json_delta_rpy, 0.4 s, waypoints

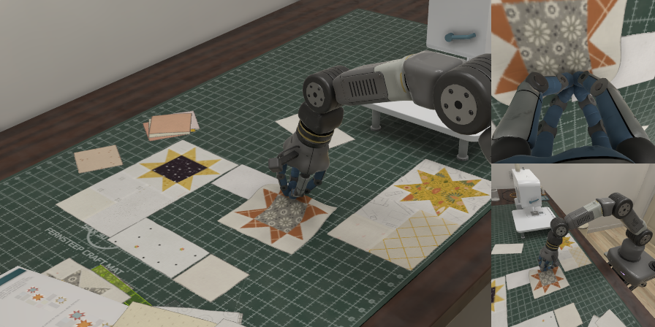R 566 -34 34, 34 2 -94, 65 -72 22, 3, tips 0 -8 122, 7 0 126, 0 8 125, -8 0 123. Camera -225 898 807, 60 -62 -50, -74 -67 -5

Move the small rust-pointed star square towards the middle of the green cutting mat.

{"arm": {"position": {"x": -1.3, "y": -28.2, "z": 48.0}, "rotation": {"roll": 0.2, "pitch": 0.1, "yaw": 0.0}, "grip": 0.00, "thumb": {"thumb_x": 0.0, "thumb_y": 4.0, "thumb_z": -2.0}, "index": {"index_x": -12.0, "index_y": 0.0, "index_z": -7.0}, "middle": {"middle_x": 0.0, "middle_y": -11.0, "middle_z": -6.0}, "ring": {"ring_x": 7.0, "ring_y": 0.0, "ring_z": -4.0}}}
